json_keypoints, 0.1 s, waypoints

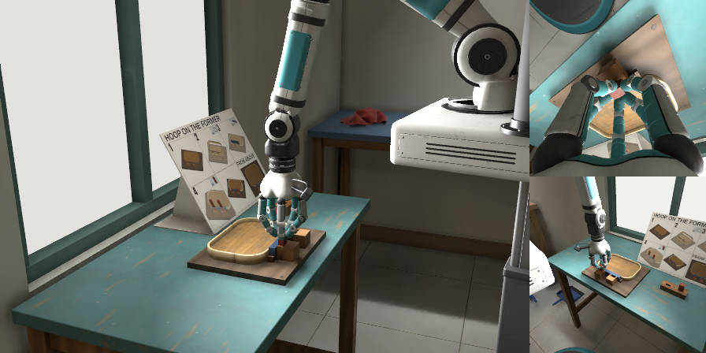R 449 120 80, 0 0 -100, 99 17 0, 16, tips 0 -15 146, 18 -4 146, 7 14 145, -7 14 146, -18 -5 146. Camera -183 1170 582, 52 -80 -29, -84 -54 -1
{"arm": {"points": [449.0, 120.2, 199.9, 431.6, 117.3, 79.9, 466.6, 123.3, 79.9], "thumb": [0.0, -15.1, 145.7], "index": [17.9, -4.1, 145.9], "middle": [7.1, 14.5, 145.3], "ring": [-7.2, 14.4, 146.0], "little": [-18.4, -4.6, 146.4]}}

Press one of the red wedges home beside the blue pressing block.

{"arm": {"points": [462.8, 89.8, 242.4, 439.7, 85.5, 122.2, 488.1, 93.8, 122.7], "thumb": [0.0, -24.9, 146.0], "index": [25.4, -8.1, 146.4], "middle": [13.2, 20.7, 145.7], "ring": [-13.4, 20.5, 146.4], "little": [-25.9, -7.7, 146.9]}}
